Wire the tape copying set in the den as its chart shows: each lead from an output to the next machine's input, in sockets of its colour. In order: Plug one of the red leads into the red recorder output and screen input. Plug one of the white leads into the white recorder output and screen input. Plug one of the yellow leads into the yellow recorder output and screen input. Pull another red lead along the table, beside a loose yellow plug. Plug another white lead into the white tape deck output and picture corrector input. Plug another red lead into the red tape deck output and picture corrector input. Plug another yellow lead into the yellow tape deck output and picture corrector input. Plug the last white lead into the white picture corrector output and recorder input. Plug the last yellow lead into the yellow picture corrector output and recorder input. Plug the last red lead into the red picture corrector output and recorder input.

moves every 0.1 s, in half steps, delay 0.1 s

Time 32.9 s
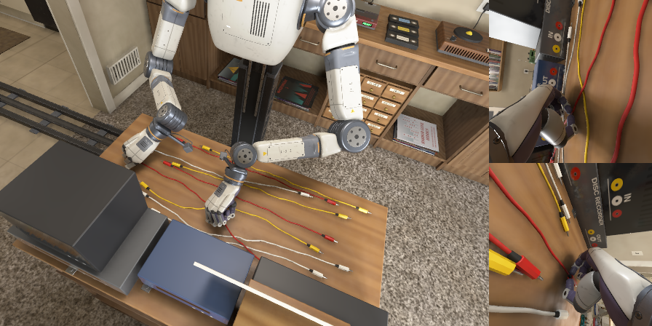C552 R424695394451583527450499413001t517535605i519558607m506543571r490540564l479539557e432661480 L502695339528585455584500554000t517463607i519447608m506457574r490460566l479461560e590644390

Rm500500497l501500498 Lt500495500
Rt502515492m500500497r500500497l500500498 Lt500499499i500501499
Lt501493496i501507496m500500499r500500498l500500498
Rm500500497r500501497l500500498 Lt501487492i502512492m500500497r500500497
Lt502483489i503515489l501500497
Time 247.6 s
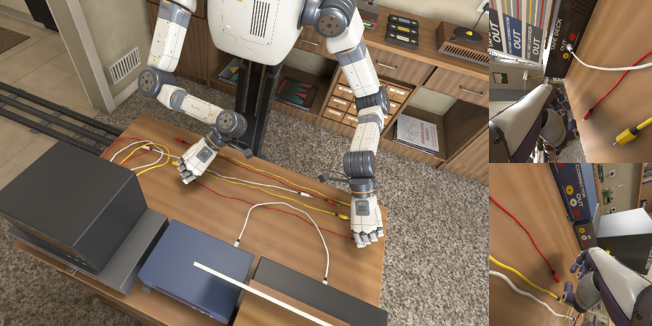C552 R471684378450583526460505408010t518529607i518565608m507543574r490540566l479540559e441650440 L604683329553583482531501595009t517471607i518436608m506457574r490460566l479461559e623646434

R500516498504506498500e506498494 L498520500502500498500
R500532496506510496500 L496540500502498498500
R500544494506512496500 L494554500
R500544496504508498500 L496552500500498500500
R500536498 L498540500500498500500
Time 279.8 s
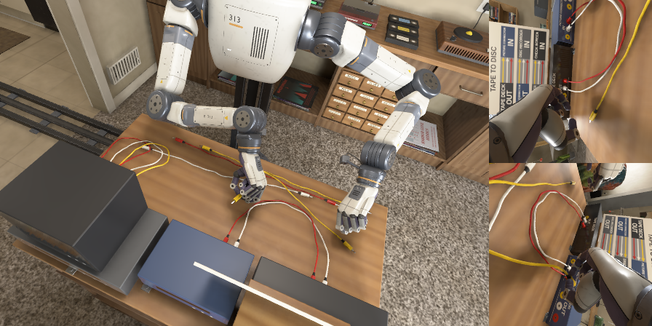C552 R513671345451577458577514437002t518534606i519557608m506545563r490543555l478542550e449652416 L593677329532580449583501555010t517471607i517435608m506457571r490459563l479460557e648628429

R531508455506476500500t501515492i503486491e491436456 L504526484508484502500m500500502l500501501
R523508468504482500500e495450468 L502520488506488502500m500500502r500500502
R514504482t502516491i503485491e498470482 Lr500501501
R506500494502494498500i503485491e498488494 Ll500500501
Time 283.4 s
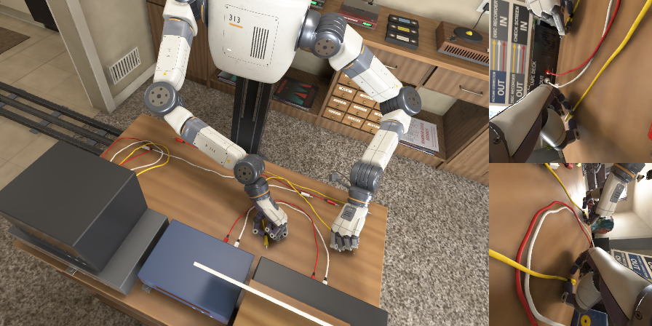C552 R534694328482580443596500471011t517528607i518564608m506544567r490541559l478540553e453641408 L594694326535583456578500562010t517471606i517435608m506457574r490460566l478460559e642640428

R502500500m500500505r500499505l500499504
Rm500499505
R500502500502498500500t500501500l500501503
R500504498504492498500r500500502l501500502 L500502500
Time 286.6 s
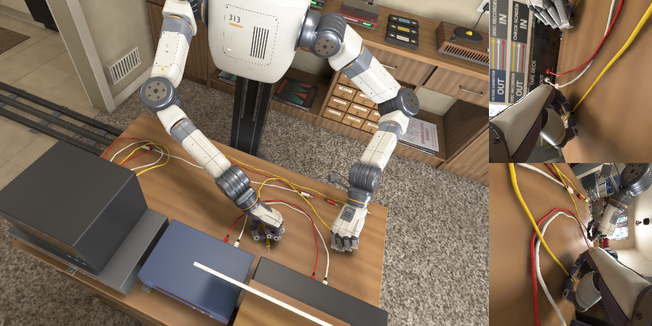C552 R534695327506583444600499510001t517534607i518558608m506543574r490540566l479539560e452636406 L594695325535583457577500564001t517466607i518442608m506457574r490460566l478460559e641641427

Rt502513492i502488492r500500497l501500497 Lt502490494i502510494m500500497r500500497l501500497
Rm500500497 Lt502486492i503513492
Rt501514493i502487493m500500497r500500497l501500497 Lt501490495i502510494m500500497r500500497
Ri503486493m500500497r500500497 Lt500493497i501508497m500500497r500500497l500500498
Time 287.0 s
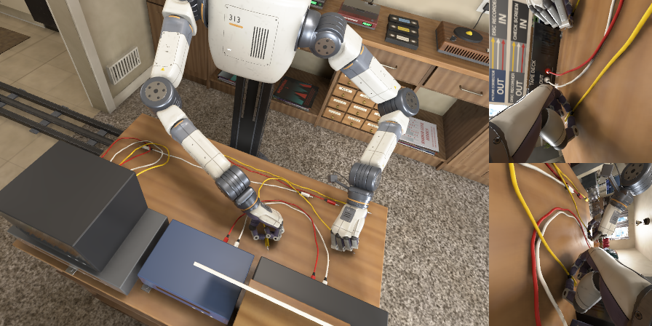C552 R534695327506583444600499509001t518535605i519558607m506543571r490540563l479539557e452636406 L594695325536583457577500564001t518465606i518443607m506457571r491460563l479460557e641641427

Rt501514493m500500497l500500497 Lt500495497i501507497m500500497l500500498
Rt502515492m500500497r500500497l500500498 Lm500500497r500500497l500499498
Lt500494497m500500497r500500497l500499498
Rm500500497r500501497l500501498 Lm500500497l500499498
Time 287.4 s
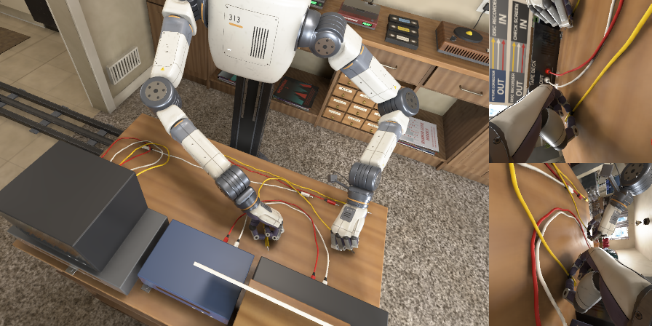C552 R534695327506583444600499509001t518535606i518557608m506544568r490540560l479539554e452636406 L594695325536583457577500564001t518466606i518443608m506457568r491460560l479460555e641641427

R498498498 L500496498500502498500m500500497r499499498l500499498
R496484500498506502500e486478492 L498476498498508498500l500499498
R494470502498512504500t502514492m500501498r500501499l500501499 L496458494496518498500m500499498r500499499
R494462504498516506500t501510495i502490494 L492452488494526498500
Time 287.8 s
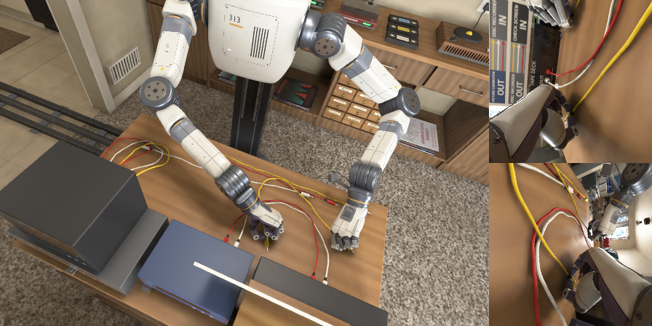C552 R533693327504582444600500507000t518535606i518557608m507544565r490541558l479540552e450633405 L594692325535582455579500561001t517466606i518443608m506457564r490459557l478458552e643637426

R490466506498518508500t500506497i501493496m500501498r499501499l500501499 L490458484496534500500m500499499r500499499l500500499
R490474504500518508500m500501499r499501499l500501499 L488468478498538502500
R488482502500520508500e494492498 L490478476498540502500t501493497i502508496r499499499
R488486502502518508500r500502499e498504502 L490484474498538504500t501491496i502509495r500498499
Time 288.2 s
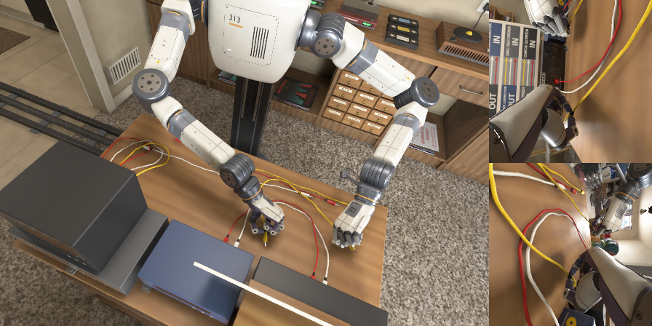C552 R531687328493582443600505496001t517535606i518557608m506545563r490542556l478541551e448628403 L591685321524581447591501542001t517466606i518443608m506456563r490458556l478458551e647623420

R486488502502518508500e500506502 L492488474500538504500t501490495i502510494
R486490500502516508500 L490490474500538506500t501489494i501511493
R488494500502516508500 L486494474502540506500t501490495
R488494500502516508500 L483498472502540506500t502488494i503512493
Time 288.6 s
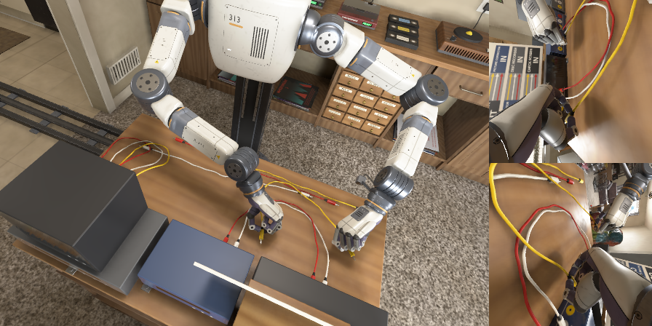C552 R528685328483582445598510485001t517535606i518557608m506545562r490543556l478542551e447629404 L589683317510581443598503521001t517466606i518443608m506455563r490457556l478458551e646622417

R488496500502516508500 L485500472502540506500t502486493i503513492
R488498498504514508500 L485502472504540506500t502485492i503514491
R488500498504514508500 L485504470504540506500m500499500
R488502496506516508500 L485508468506538506500t501484491i503515490
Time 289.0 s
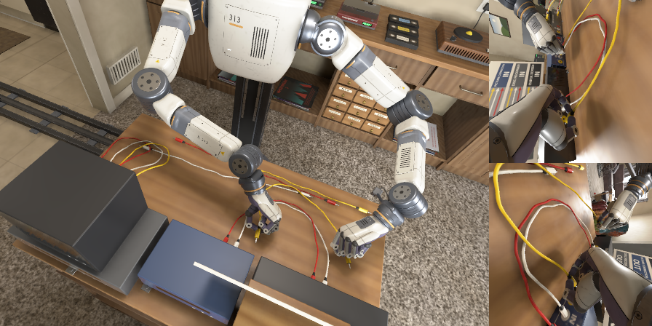C552 R526684328474582449596515475001t517535606i518557608m506545562r490543556l478542551e449628403 L586682312491582444600507495001t518466606i518443608m506456563r490457556l478458551e638634411

R488504494506516508500 L485512466506536506500t501485492
R488508490508514506500 L485514464506534506500t501489495i502511494m500500499
R488512486506512504500 L483518462506530504500t501491496i501510495
R486520478504508504500 L483522464504520502500t501493497i500508496
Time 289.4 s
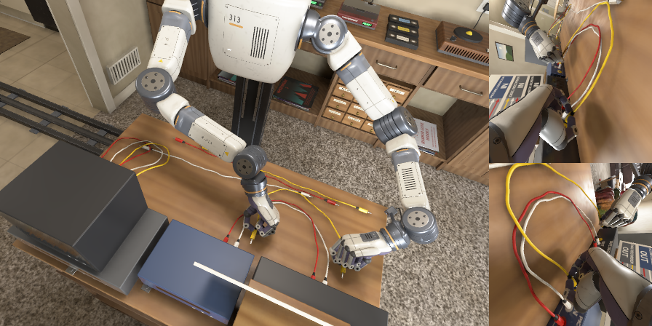C552 R523685327464583457591522466001t517535606i518557608m506545562r490543556l478542551e453627402 L582685305472583452594513468001t517465606i522444608m506455563r490457556l478458551e622640394

R488522476 L485524470t501493496i498509494
R494516484 L494516484t501493497i500508495
hold
hold
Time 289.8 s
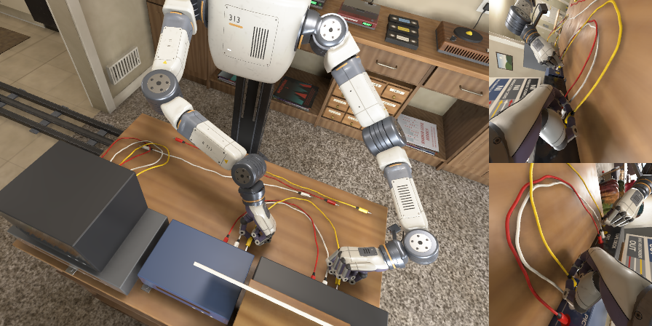C552 R521689324462583459590523464001t517535606i518557608m506545562r490543556l478542551e455628402 L579689300469584455592514462001t517466607i518444608m506455562r490457556l478458551e615640388

L500500500500500500500
R498500500
hold
hold
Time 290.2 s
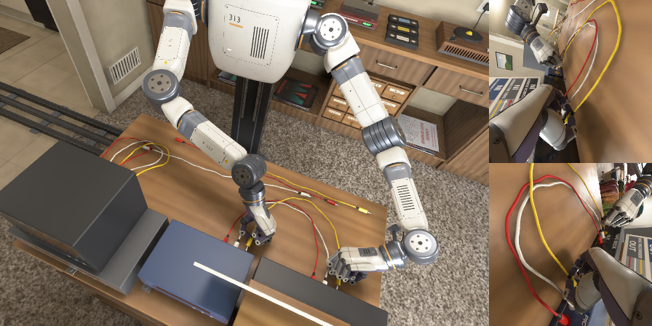C552 R521689324462583458590523464001t517535606i518557608m506545562r490543556l478542551e455628402 L579688300469584455592514462001t517466607i519444608m506455562r490457556l478458551e615640388

hold
hold
R498498492 L498500494
R498498486 L496498486
R498496482 L494498482
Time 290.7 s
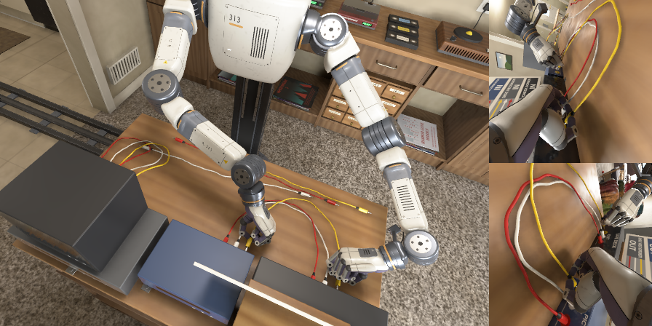C552 R520688322462583459590523464001t517535606i518557608m506545562r490543556l478542551e456627402 L579688299469584455592514462001t517466607i519444608m506455562r490457556l478458551e614639387

R498496484 L494498484
R496498486 L496500488
R498500492 L496500490
R498500496
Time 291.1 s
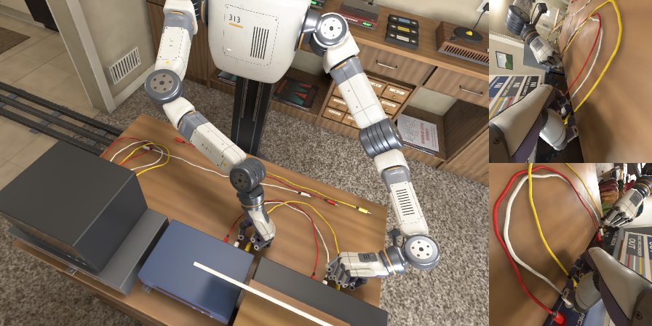C552 R520688320462583459590523464001t517535606i518557608m506545562r490543556l478542551e457627402 L578688296469584455592514462001t517466607i519444608m506455562r490457556l478458551e610638384

hold
hold
hold
R498500496 L498500496
R496500494 L498500494
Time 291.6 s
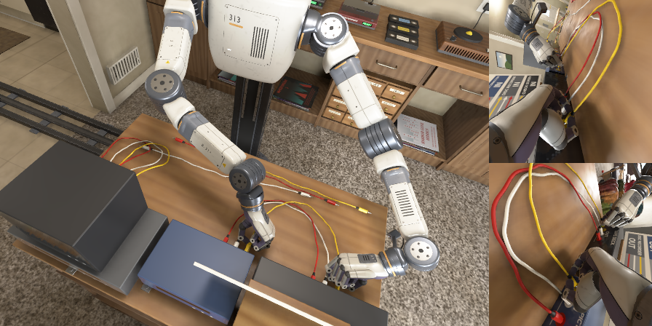C552 R519688320462583458590523464001t517535606i518557608m506545562r490543556l478542551e457627402 L578688296469584455592514462001t517466607i519444608m506455562r490457556l478458551e610638384

L496500494
hold
hold
hold
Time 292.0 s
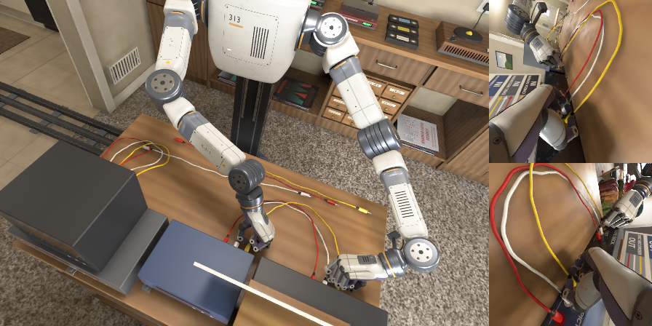C552 R519688319462583458590523464001t517535606i518557608m506545562r490543556l478542551e458627402 L578688295469584455592514462001t517466607i519444608m506455562r490457556l478458551e609638383

R498502496i502492495 L500500498
R496502494t501508496i502491494 L498500496
Rt501510495i502489493 L498500494
Rt501512494i502488493 Lt502492496m500500501
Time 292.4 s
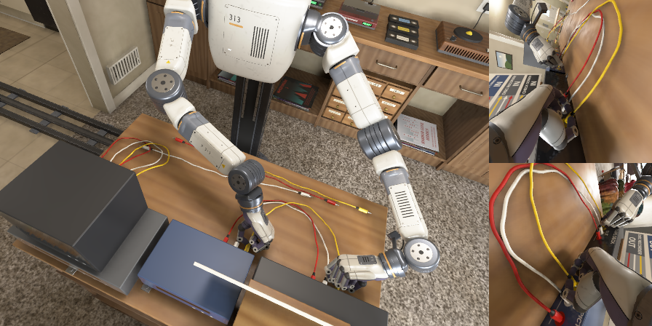C552 R519688319462583458590523464002t518534606i518557607m506545562r490543556l478542551e458627402 L577688295469584455592514462001t517466607i519444608m506455562r490457556l478458551e608637382

Rt501514493i503487492 Lt502490495i502510494
Rt501515492i503486491 Lt502488494i502511493
Lt502487493i502512492
R496502496 L498500496t503484491i503514490
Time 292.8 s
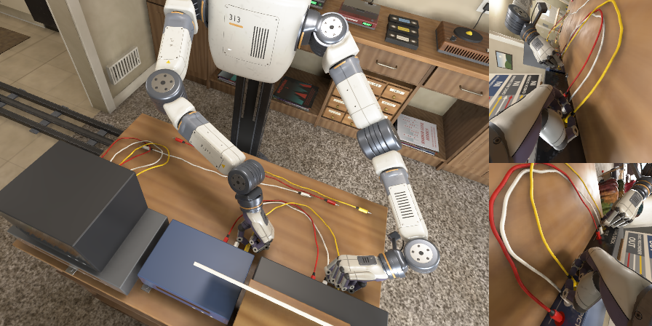C552 R519688319462583458590523464002t518534606i519557607m506545562r490543556l478542551e458627402 L577688295469584455592514462001t517466607i518444608m506455563r490457556l478458551e608637382

R494502492 L496500492i503515489
R494502490 L494502492t501488494i500512492
Lt502487493
Lt502485492i503514491
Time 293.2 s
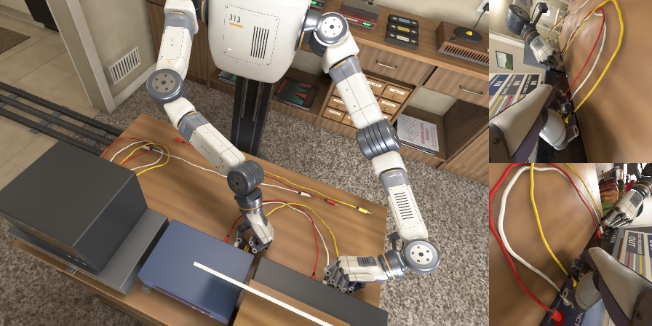C552 R519688318462583458590523464001t518534606i519557607m506545562r490543556l478542551e458627402 L577688294469584455592514462001t519466607i520444608m506455563r490457556l478458551e607637381

Lt502484491i502515490
hold
L500502496
R496502494
